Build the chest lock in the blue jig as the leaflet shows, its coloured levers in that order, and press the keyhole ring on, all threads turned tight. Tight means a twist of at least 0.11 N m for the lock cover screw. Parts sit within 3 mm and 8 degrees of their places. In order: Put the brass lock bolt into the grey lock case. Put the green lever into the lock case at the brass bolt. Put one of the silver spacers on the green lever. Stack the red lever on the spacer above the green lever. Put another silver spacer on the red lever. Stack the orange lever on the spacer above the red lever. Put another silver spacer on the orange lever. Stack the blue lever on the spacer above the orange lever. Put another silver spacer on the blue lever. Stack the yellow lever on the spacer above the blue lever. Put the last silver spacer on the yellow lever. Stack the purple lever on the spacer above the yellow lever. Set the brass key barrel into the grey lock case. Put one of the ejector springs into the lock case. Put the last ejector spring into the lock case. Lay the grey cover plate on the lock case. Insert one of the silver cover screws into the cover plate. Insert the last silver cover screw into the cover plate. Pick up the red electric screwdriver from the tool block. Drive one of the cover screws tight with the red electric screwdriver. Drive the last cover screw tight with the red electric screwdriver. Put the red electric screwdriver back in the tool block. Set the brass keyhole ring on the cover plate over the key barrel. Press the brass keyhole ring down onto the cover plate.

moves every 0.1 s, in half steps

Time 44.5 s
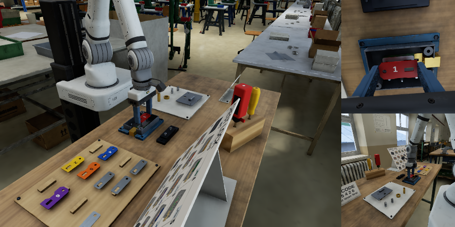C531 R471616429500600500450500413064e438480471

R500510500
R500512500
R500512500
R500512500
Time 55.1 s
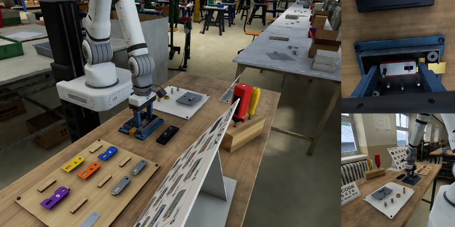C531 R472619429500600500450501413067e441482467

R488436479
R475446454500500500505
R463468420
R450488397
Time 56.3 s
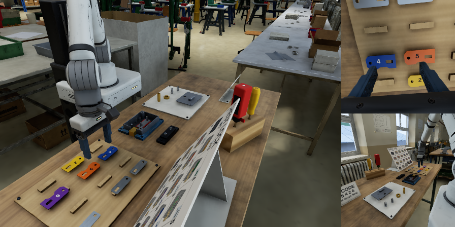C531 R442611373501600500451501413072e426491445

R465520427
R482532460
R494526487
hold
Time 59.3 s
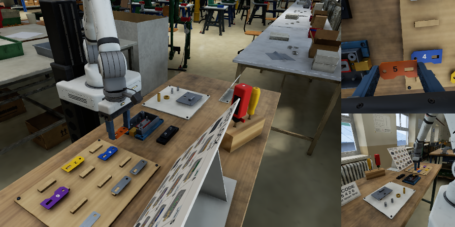C531 R456611400500600499450499413064e431484458

R554500611
R554500611
R553502608
R547506600
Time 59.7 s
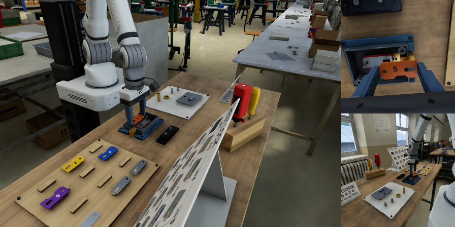C531 R467611422500600499450499413064e434479469

R534518568
R519530538
R509526511
hold
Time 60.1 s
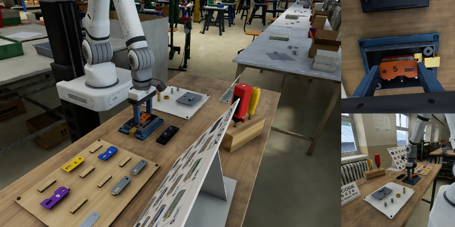C531 R471616429500600500450500413064e438480471

hold
hold
hold
R500500500
R500502500
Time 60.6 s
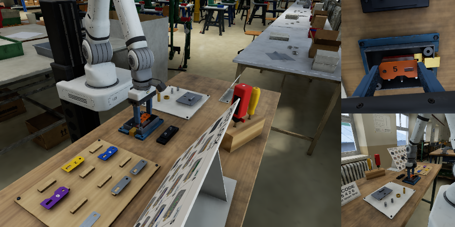C531 R471616429500600500450500413064e438480471

R500506500
R500508500
R500510500
R500512500
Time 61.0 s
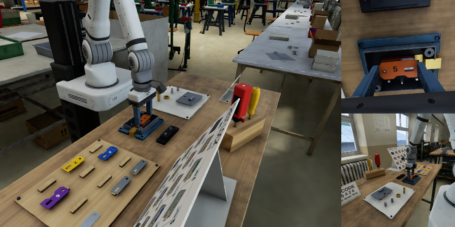C531 R471618429500600500450500413064e439480470

R500514500
R500512500
R500510500
R500510500
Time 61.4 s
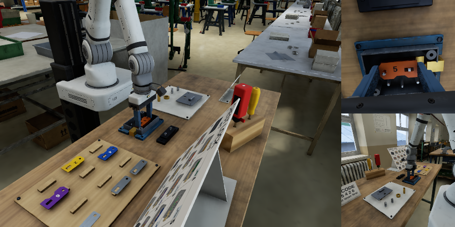C531 R471620429500600500450500413064e440481468

R500512500
R500510500
R500506500
hold
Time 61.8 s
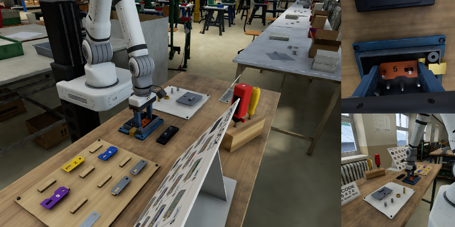C531 R471622429500600500450500413064e442482467

R500500500500500500510
R500500500500500500505
hold
hold
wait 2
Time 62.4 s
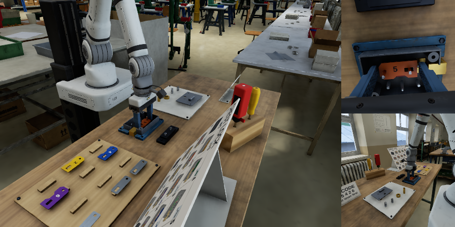C531 R471622429500600500450500413069e442483467

R500474500
R499450496
R494438473
R488448441
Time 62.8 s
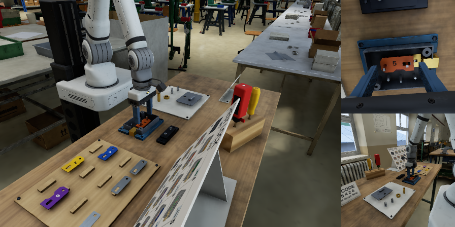C531 R471614428500600500451500413069e438480471

R482468401
R478486377
R473498365
R474500361500498500500
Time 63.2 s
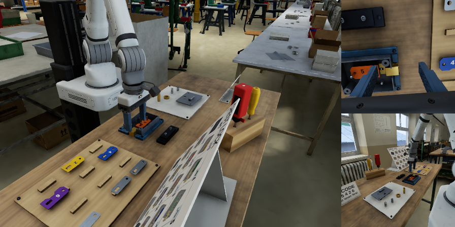C531 R466610405500600500451501413069e435483462

R474500363
R474500363
R474502363
R474500361499498502500
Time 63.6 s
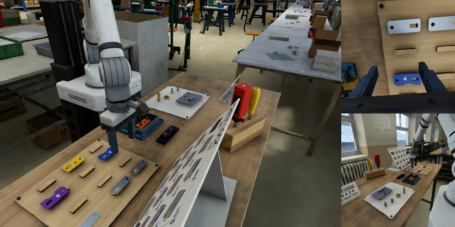C531 R460610378501600501451501413069e434492446

R474500361
R474500361
R474500363
R474500363
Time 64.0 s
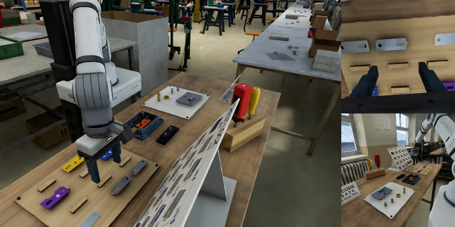C531 R454610351500600501452501412069e433507430

R475506365
R478516377498498499500
R486532415
R494544456
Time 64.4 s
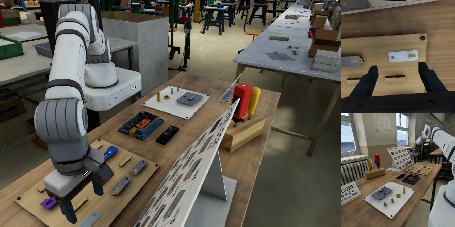C531 R449614327500600501453501412069e431529415

R501532485
hold
R501500498
hold
hold
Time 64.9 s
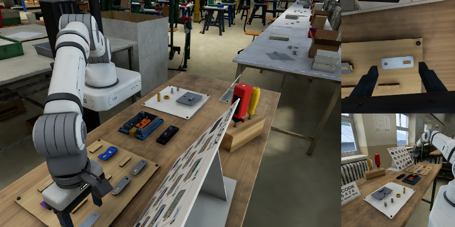C531 R449618325500600500453501412069e431533413

R502512501
R501524503498500499500
R501534503
R501530503
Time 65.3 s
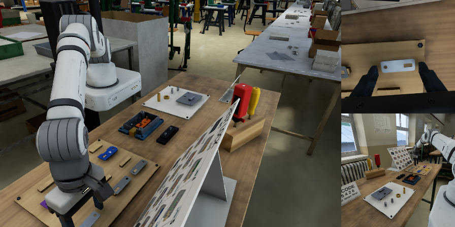C531 R449622326500600500453500412069e431534413

R500520500
R500510500
hold
R500502500
R500502500500500500488
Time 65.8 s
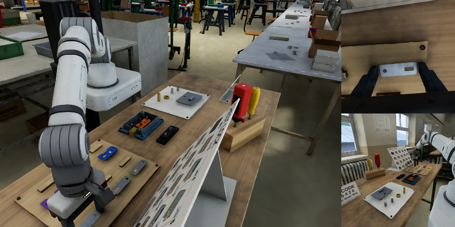C531 R449624326501600500453500412069e431535413

hold
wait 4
R500502500500500500492
hold
hold
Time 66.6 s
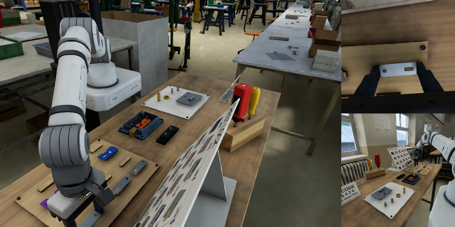C531 R449624326501600500453500412062e431536412

R499480502
R501456509
R505432535
R513428570
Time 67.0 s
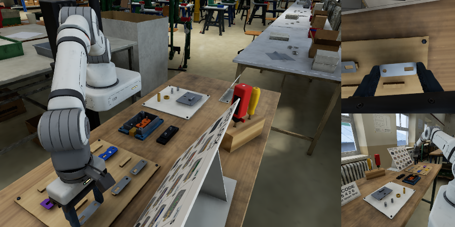C531 R450616330501600500453500412062e431529415

R519448603
R522476623500502500500
R524498632
R525500635
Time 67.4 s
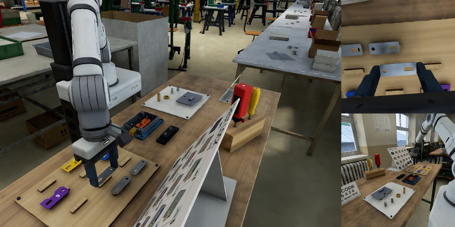C531 R455611354501600499452499412062e432506430

R524500637
R525500635
R525502635502502501500
R525502635
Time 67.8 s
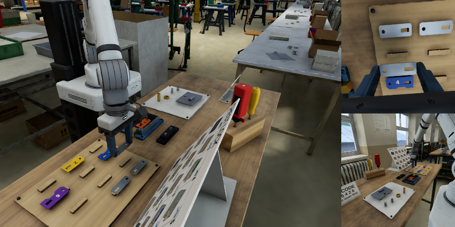C531 R461611380500600499451499413062e434492446

R525500635
R523500634
R524500632503502499500
R524502632
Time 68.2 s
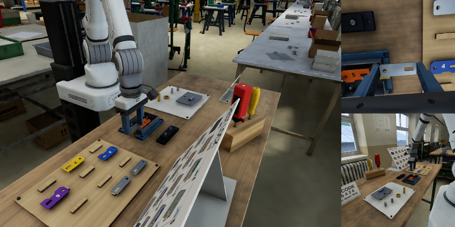C531 R466611407500600499451500413062e435483461

R524502630
R523504621
R517518588
R511530550
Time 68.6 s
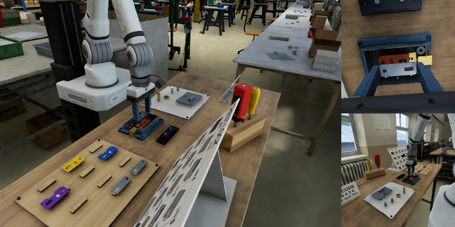C531 R471613428500600499451500413062e436479472

R504526518
hold
R500500500
hold
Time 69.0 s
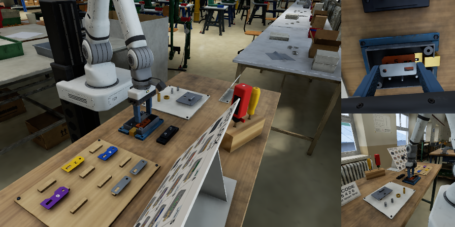C531 R471615429501600500451500413062e438479471

hold
hold
hold
R500504500
R501506498501500503500
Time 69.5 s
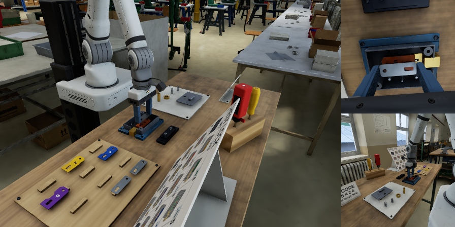C531 R471616429501600500451500413062e438480471

R500510500
R500510500
R500512500
R500512500
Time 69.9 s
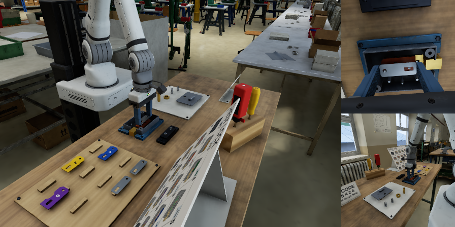C531 R471618429499600501451500413062e439481470

R500512500
R500512500
R500512500
R500512500
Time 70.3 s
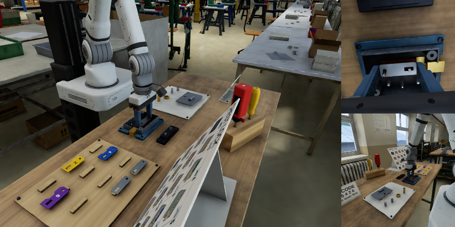C531 R471621429499600501451500413062e441482468

hold
R500502500
R500500500
R500500500500500500510
R500500500500500500505
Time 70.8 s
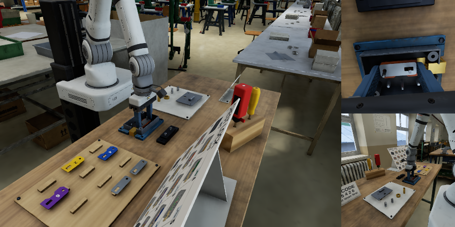C531 R471621429499600501451500413065e441482467

hold
hold
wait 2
R500478500
R497458497
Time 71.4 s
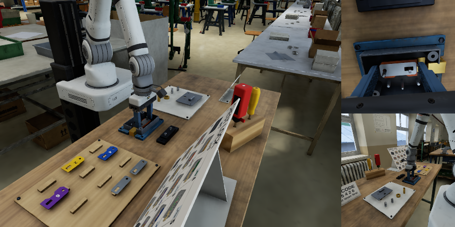C531 R471620429499600501451500413067e441482468

R487444477
R474448451500500500505
R459466415
R445488391
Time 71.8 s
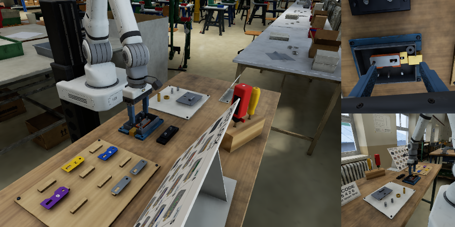C531 R467610420500600501451500413072e434479470

R437500378
R437502374
R437500378
R441504386
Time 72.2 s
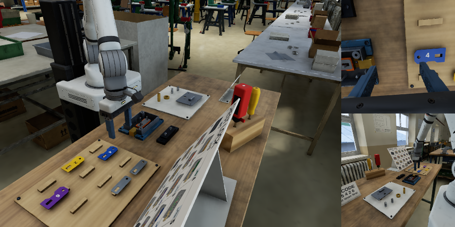C531 R454610396500600501451501413072e430484457

R459520415
R477534450
R491528482497500501500
R497512495
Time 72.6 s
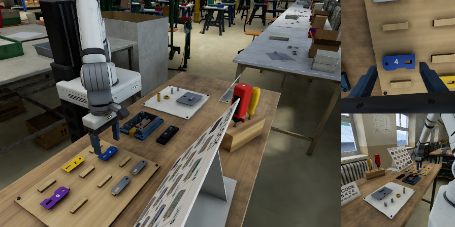C531 R447615384500600501451501413072e429490447

hold
hold
hold
R500512500501500498500
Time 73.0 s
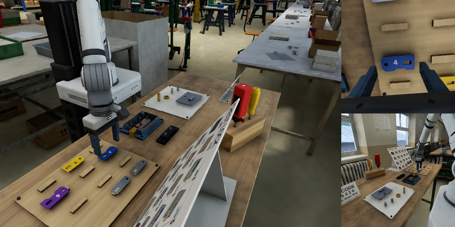C531 R447615384500600500451500413072e429490448

R500524500
R500534500
R500532500
R500522500498500499500
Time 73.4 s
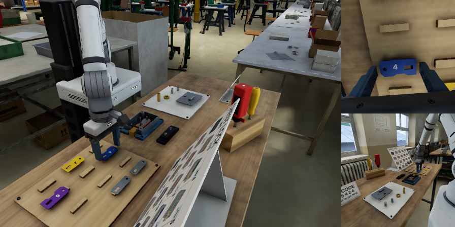C531 R447621384500600501451501413072e429492444

R500510500
hold
hold
R500500500500500500487
